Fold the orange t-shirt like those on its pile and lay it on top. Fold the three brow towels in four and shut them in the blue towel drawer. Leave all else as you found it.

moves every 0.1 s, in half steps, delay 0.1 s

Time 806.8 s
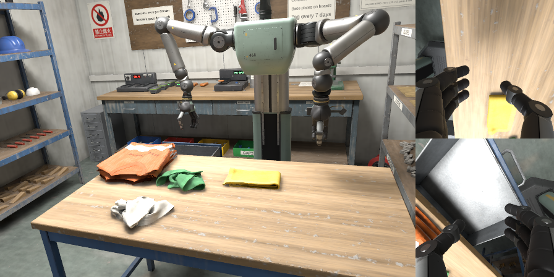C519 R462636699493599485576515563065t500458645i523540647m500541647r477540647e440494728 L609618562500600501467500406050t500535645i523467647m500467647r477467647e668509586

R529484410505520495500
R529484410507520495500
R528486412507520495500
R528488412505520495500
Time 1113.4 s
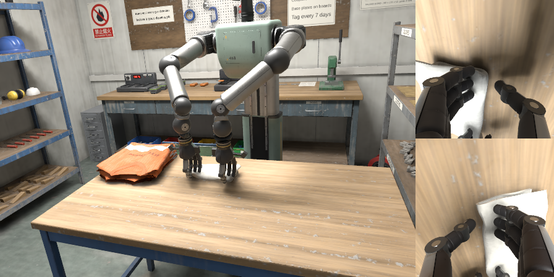C519 R472652575508599511539487591030t500475645i523523647m500523647r477523647e454539629 L510652558502599513460513409035t500526645i523475647m500474646r477475647e566536566

R495496485489502506500t500495500i500504500m500504500r500504500 L495496485489500506500t500505500i500496500m500497500r500495500
R494494487489500504500t500499500i500501500m500501500r500501500 L494492487489500506500t500501500i500499500m500499500r500499500
R494476497493500503500t500496500i500504500m500504500r500504500 L501476494t500504500i500496500m500496500r500496500
R497456508496500501500t500499500i500501500m500501500r500501500 L508458501496498501500t500501500i500499500m500499500r500499500
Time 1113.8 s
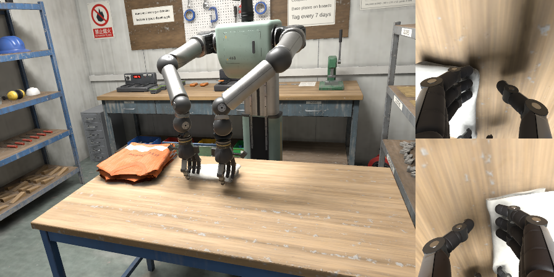C519 R470651572505600503540496592035t500473645i523526647m500526647r477526647e452538631 L508651554498600505460504408040t500529645i523472647m500472646r477472647e568534565

R496448511496500501500t500496500i500504500m500504500r500504500 L511450504t500505500i500496500m500496500r500496500e516464489
R498448514t500499500i500501500m500501500r500501500 L513448506498500502500t500501500i500499500m500499500r500499500e516460489
R498450514498500502500t500496500i500504500m500504500r500504500 L513448506498502502500t500504500i500496500m500496500r500496500
R498454512498502502500t500493500i500506500m500506500r500506500 L513452504498500502500t500501500i500499500m500499500r500499500
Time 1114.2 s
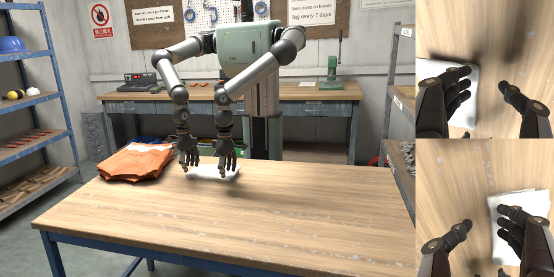C519 R469642573504600500540499592041t500470645i523529647m500528647r477528647e445531634 L510642555497600503460501408045t500532645i523470647m500469646r477470647e573527563

R503470509500516500500t500490500i500509500m500509500r500509500 L520468504t500504500i500496500m500496500r500496500
R505490507500530500500t500499500i500500499m500500499r500500499 L528482503498498498500t500501500i500499500m500499500r500499500
R508502510502536500500t500499500i500501500m500501500r500501500 L536490504t500505500i500496500m500496500r500496500
R508504510502538500500t500497500i500503500m500503500r500503500 L542490506t500501500i500499500m500499500r500499500
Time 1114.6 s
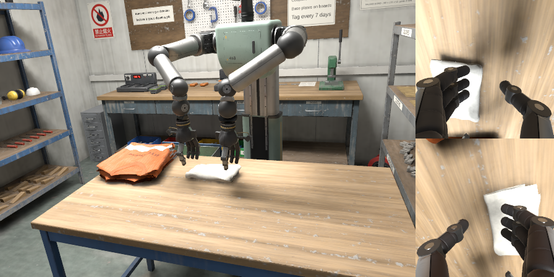C519 R469635575503600498550500587053t500464645i523535647m500535647r477535647e442528637 L514635555497600501461500408050t500534645i523467647m500467646r477467647e578521561

R510504510502538500500t500495499i500505500m500505500r500505500 L550488507500498500500t500503500i500497500m500497500r500497500
R510502512500536500500t500499500i500501500m500501500r500501500 L556484506t500501500i500499500m500499500r500499500
R512502514500536500500t500497500i500503500m500503500r500503500 L560482507500498498500
R512502514500538500500 L564484507500498498500m500501500
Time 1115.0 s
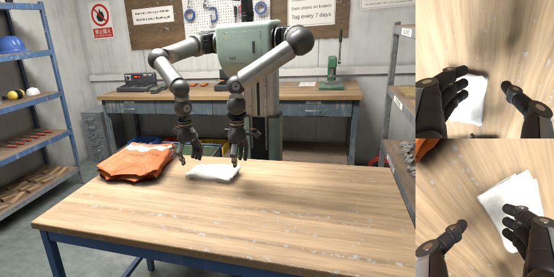C519 R471636576502600499572499569058t500462645i523537647m500537647r477537647e441531638 L525632556497600501462500408054t500536645i523465647m500465646r477465647e588519558

R512504512502538500500 L566484508
R514504515502536500500 L568482506t500499500i500501500r500501500
R514504515500536500500t500498500i500501500m500501500r500501500 L568482506500498498500e557480500
R512504514500538500500i500501500m500501500r500501500 L570482507i500502500m500501500r500502500
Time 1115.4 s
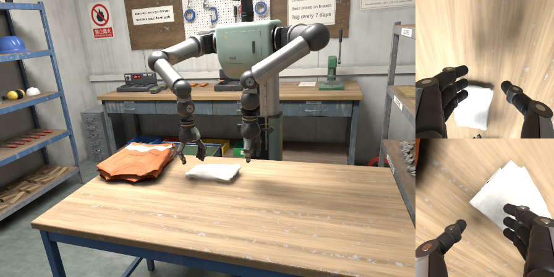C519 R473637579502600499589499546061t500460645i523539647m500538647r477538647e440535639 L539629558498600501463500407053t500536645i523465647m500465646r477465647e602516557

R512504514500536498500 L568482508498498498500t500496499m500502500
R512504514500536498500i500501500m500501500r500501500 L566484508t500498500m500501500e568512508
R512504514502538500500i500501500m500501500r500501500 L564484507500498498500t500497500i500501500m500501500r500501500
R512504514502538500500 L564484507t500499500i500502500m500501500r500502500
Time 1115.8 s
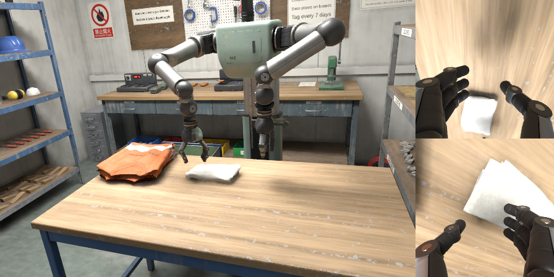C519 R476639582502600498598498520062t500459645i523539647m500539647r477539647e439538640 L553625559499600500464500407050t500534645i523467647m500466646r477466647e616514559

R510502510500536500500 L556484506t500497500
R508502512500536500500t500499500i500501500m500501500r500501500 L552486507498498498500t500499500m500501500
R508502512502536500500 L546486506m500502500r500501500
R506502509502536500500r500501500e504506501 L537490507i500501500r500502500
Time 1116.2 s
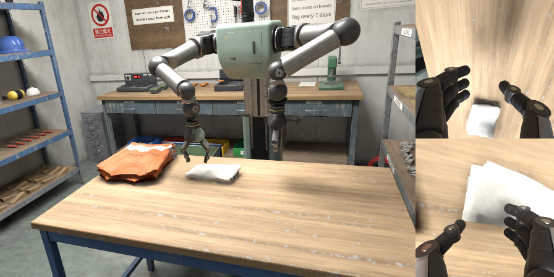C519 R478640584501600499600499491063t500459645i523540647m500540647r477540647e439541641 L566622560499600500465500406048t500532645i523468647m500467646r477468647e630514562

R505502507500538500500e503492496 L531492506500498500500m500502500
R505502507500536500500 L524492504i500501500r500501500
R503500505500520498500 L512494502500498498500
R499498504500506498500e503496494 L504498503
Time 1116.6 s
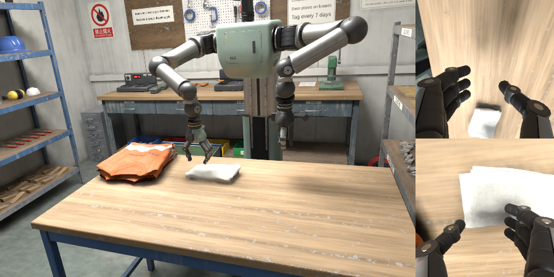C519 R480640585501600499593499464064t500458645i523540647m500540646r477540647e440541641 L573621561499600500466500406046t500532645i523469647m500469646r477469647e637513565

hold
hold
R501500504
hold
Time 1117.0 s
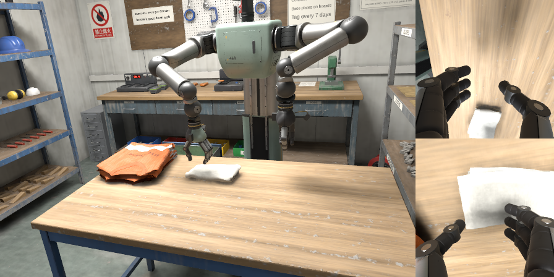C519 R480640585501600500592499462064t500458645i523540647m500540646r477540647e440540641 L573621561500600500467500406045t500532645i523469647m500469646r477469647e637513565

R502504502
R506514503
R511524504500502500500
R513530504
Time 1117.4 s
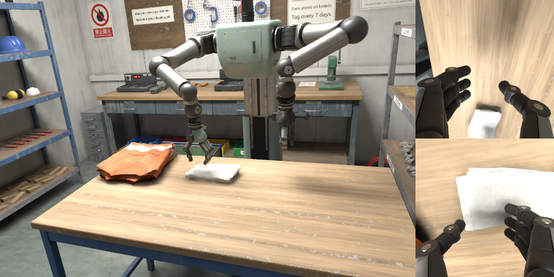C519 R480642585501600500592499462064t500458645i523540647m500540646r477540647e440541641 L574620561500600500467500406045t500532645i523469647m500469646r477469647e637513565

R513532504
R511530504
R508526503
R501522504
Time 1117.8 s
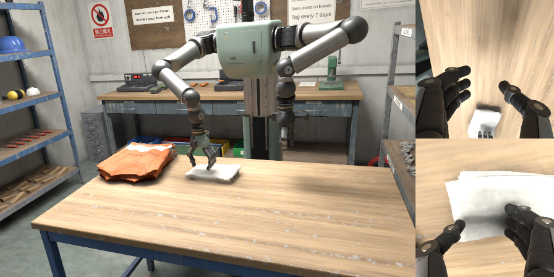C519 R483649586501600500592499461064t500458645i523540647m500540646r477540647e443546640 L573621561500600500467500406045t500532645i523469647m500469646r477469647e637513565

R499518504
R500516502
R500514502
R500510502
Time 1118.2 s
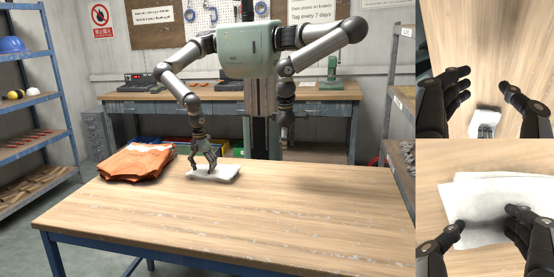C519 R484653586501600500592499461064t500458645i523540647m500540646r477540647e444548640 L573620561500600500467500406045t500532645i523469647m500469646r477469647e637513565

R499508504t500499500m500501500
Ri500501500
Rr500501500
Rt500501500i500498500m500498500r500498500
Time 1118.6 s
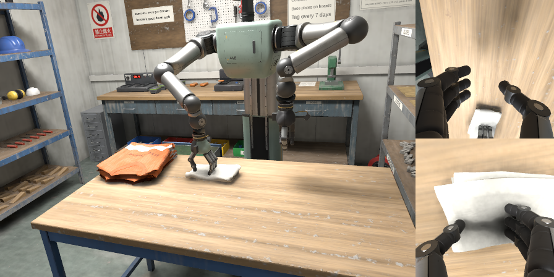C519 R484654586502600499592498461064t500458645i523540646m500540646r477540647e445549640 L574621561500600500467500406045t500532645i523469647m500469646r477469647e637513565

Rt500503500
Rt500509499i500495500m500495500r500495500
Rt500514498i500493500m500493500r500493500
Rt500514498i500492500m500492500r500492500
Rt500512498i500491499m500492499r500491499
R497504504t500510498i500491499m500491499r500491499
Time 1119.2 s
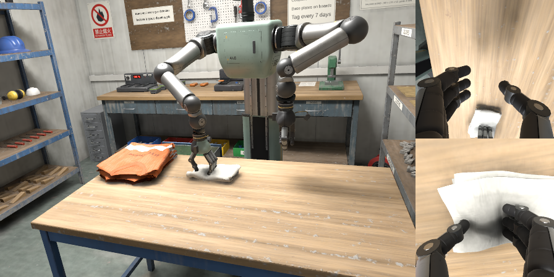C519 R484655586502600499592498461050t500468644i523536646m500535646r477536646e445549640 L574621561500600500467500406045t500532645i523469647m500469646r477469647e637513565

Rt500508499i500491499m500492499r500492499
Rt500504500i500494500
Rm500496500r500496500
Rt500500501i500497500
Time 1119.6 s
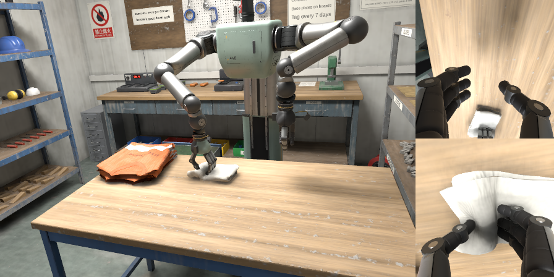C519 R484655586502600499592498461034t500476643i523528646m500528645r477528646e445549640 L574621561500600500467500406045t500532645i523469647m500469646r477469647e637513565

Ri500496500m500497500r500497500
Rt500505499i500494500m500495500r500495500
Rt500508498i500493499m500493499r500493499
Rt500509498i500493499
Rt500508498i500494499m500493499r500494499
Rt500507498i500494499r500494499
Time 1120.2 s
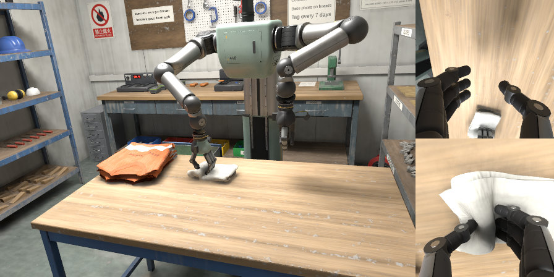C519 R484655586502600499592498461027t500479643i523524645m500524645r477524645e445549640 L574620561500600500467500406045t500532645i523469647m500469646r477469647e637513565

Rm500494499
Rt500506498i500495499m500494499
Rt500506499i500495500r500495500
hold
Rm500494499
Rt500507498i500495499m500493499r500495499
Ri500494499
Rt500508498m500493499r500495499
Rr500495499
Ri500495499m500493499r500494499
Ri500494499m500492498
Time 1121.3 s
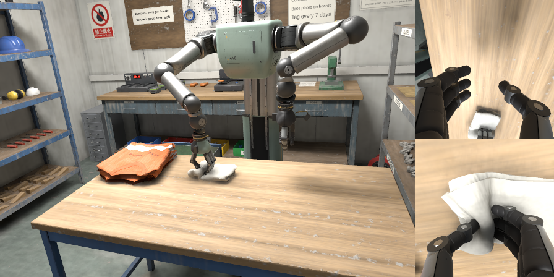C519 R484655586502600499592498461021t500483643i523519646m500521646r477519646e445549640 L574620561500600500467500406045t500532645i523469647m500469646r477469647e637513565

Rt500508498
hold
Rm500492498
Ri500494498r500494499
R497502504t500508497m500491498
R499494504
R503486505t500509497
R506476503502500502500
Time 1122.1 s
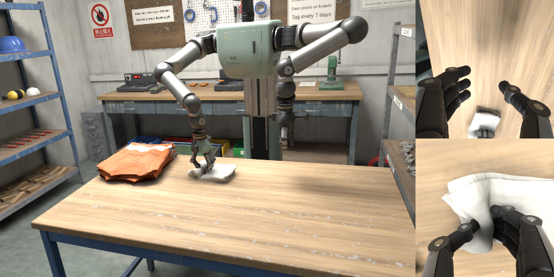C519 R484654586502600499592498461019t500483643i523517646m500520647r477517646e445549640 L573621561500600500467500406045t500532645i523469647m500469646r477469647e637513565

R510468502i500495499
R512462502i500495499m500492498r500495499
R510458502t500508497
R506456501500500502500e497472491
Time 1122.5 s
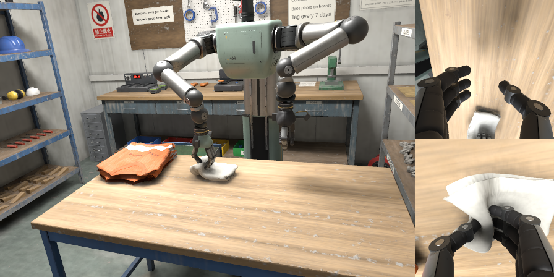C519 R486647586501600500592499461017t500485643i523516646m500519647r477516646e444546639 L574621561500600500467500406045t500532645i523469647m500469646r477469647e637513565

R504456503t500509497e498464489
R500452510i500495499e494452491
R498448522r500495498e484442499
R495442538m500492498e474442511
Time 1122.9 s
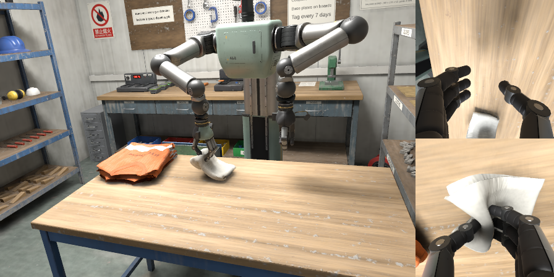C519 R487637587500600500592500461016t500485643i523515646m500519647r477516646e443538637 L573621561500600500467500406045t500532645i523469647m500469646r477469647e637513565

R493436550500498500500e470436517
R494434558e472432519
R493436562e473426526 Le496498497
R493438562502498498500m500492497e477436528
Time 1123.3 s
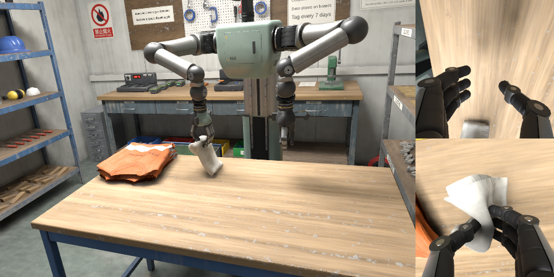C519 R486623597499600499592500462016t500485643i523515646m500518647r477515646e437524641 L573620561500600500467500406045t500532645i523469647m500469646r477469647e637513565

R494446556e474454532
R494456546e483462525
R496466534500498500500e493458515
R498484520e499474506
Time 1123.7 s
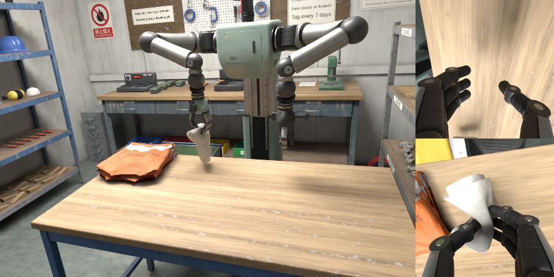C519 R484613608500600500593500463016t500485643i523515646m500518647r477515646e431512648 L573620561500600500467500406045t500532645i523469647m500469646r477469647e637513565

Rt500510497 L500498502
hold
hold
Ri500495498m500491497
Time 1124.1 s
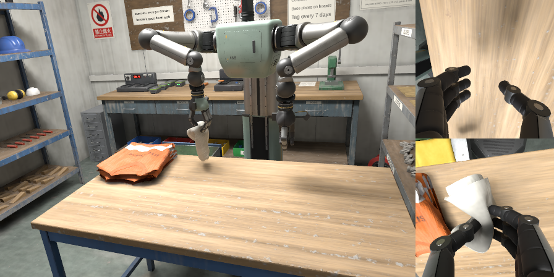C519 R484612609500600500593500463016t500485644i523515646m500518647r477515646e431508649 L573620561500600500467500406045t500532645i523469647m500469646r477469647e637513565

Rt500510496r500494498
R500498502
R500500500
hold
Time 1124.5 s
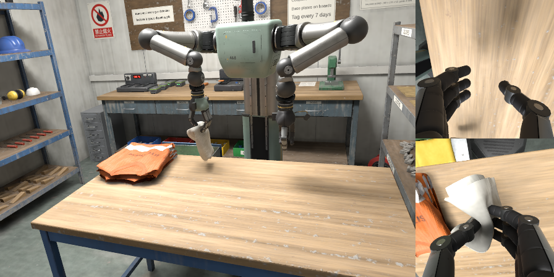C519 R484612609500600500593500464016t500485644i523514646m500518647r477515646e431508648 L573620561500600500467500406045t500532645i523469647m500469646r477469647e637513565

hold
hold
hold
hold
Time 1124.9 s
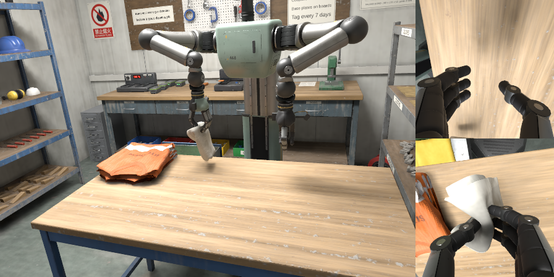C519 R484612609500600500593500464016t500485644i523514646m500518647r477515646e431509648 L573620561500600500467500406045t500532645i523469647m500469646r477469647e637513565

hold
hold
hold
hold
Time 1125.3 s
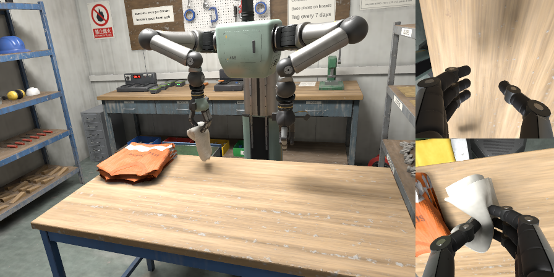C519 R484612609500600500593500464015t500485644i523514646m500518647r477515646e431509648 L573620561500600500467500406045t500532645i523469647m500469646r477469647e637513565

hold
hold
hold
hold
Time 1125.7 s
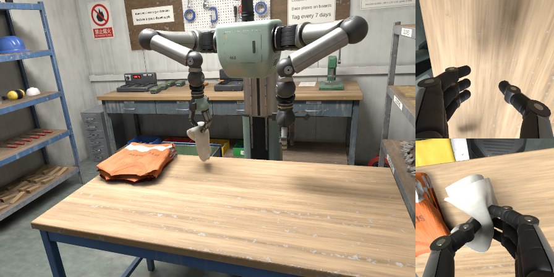C519 R484612609500600500593500464015t500485644i523514646m500518647r477515646e431509648 L573620561500600500467500406045t500532645i523469647m500469646r477469647e637513565

B498500499
B489499496
B474497492
B459495487
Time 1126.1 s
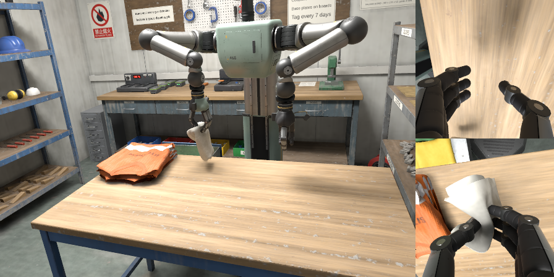C519 R484612611500600501593500463016t500485644i523514646m500518647r477515646e432509650 L573621563500600501466501406045t500532645i523469647m500469646r477469647e637513566

B449495483
B444495481
B446495481
R497502493 B452495483
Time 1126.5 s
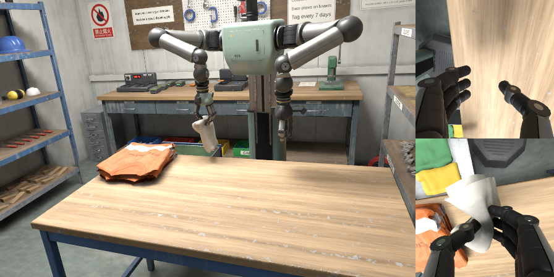C519 R490611638500600500591500458015t500485644i523514646m500518647r477515646e438508675 L577620585500600500461500408045t500532645i523469647m500469646r477469647e640513582

B463496487
B478497492
hold
hold
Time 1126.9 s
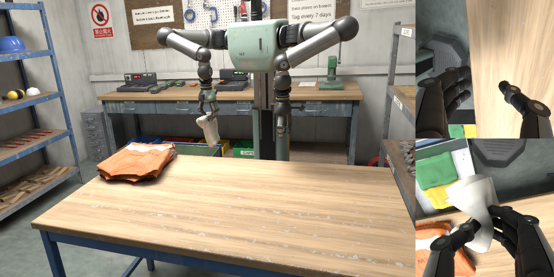C519 R494611652500600500589500455015t500485644i523514646m500518647r477515646e444509696 L578620597500600500458500409045t500532645i523469647m500469646r477469647e641513594

hold
hold
hold
hold
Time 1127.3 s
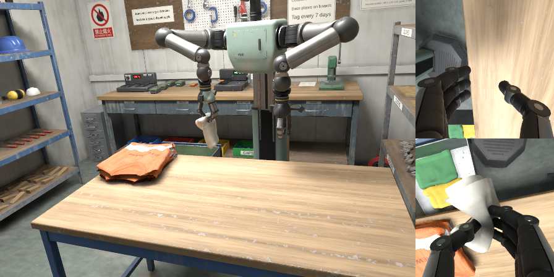C519 R493612650500600501589500455015t500485644i523514646m500518647r477515646e444509695 L577621595500600501458501409045t500532645i523469647m500469646r477469647e641513593

hold
hold
hold
hold
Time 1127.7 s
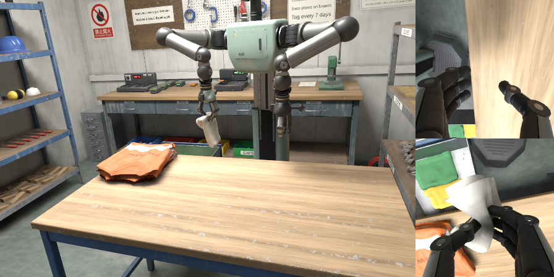C519 R493612651500600500589500455015t500485644i523514646m500518647r477515646e444509696 L578620596500600500458500409045t500532645i523469647m500469646r477469647e642513594

R493504515
R484508532500498500500
R474514544500496500500
R469518549
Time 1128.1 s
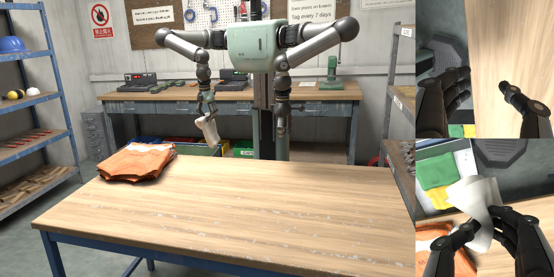C519 R491613655500600500590500456015t500485644i523514646m500518647r477515646e443509698 L578620595500600500458500409045t500532645i523469647m500469646r477469647e642513594

R466522555500498500500
R463522558500498500500
R462524562500496500500e472514564
R462524562e473510568
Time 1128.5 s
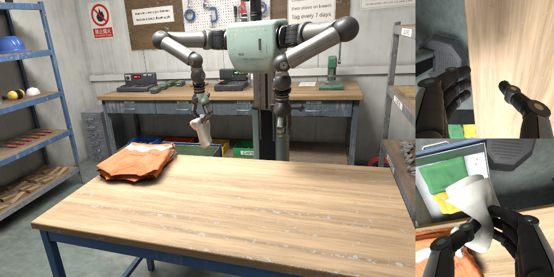C519 R483618666500600500591500458015t500485644i523514646m500518647r477515646e437512709 L578620595500600500458500409045t500532645i523469647m500469646r477469647e642513594

R462524562500498500500e477512569
R463522558500498500500e482514568
R468520553500496500500e487512559
R471518546e490508553
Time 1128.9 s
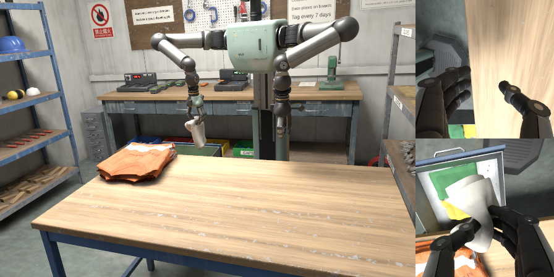C519 R475624679500600500592500460015t500485644i523514646m500518647r477515646e432515724 L578620596500600500458500409045t500532645i523469647m500469646r477469647e642513594

R477514537500498500500
R485510526500498500500
R491504515
hold
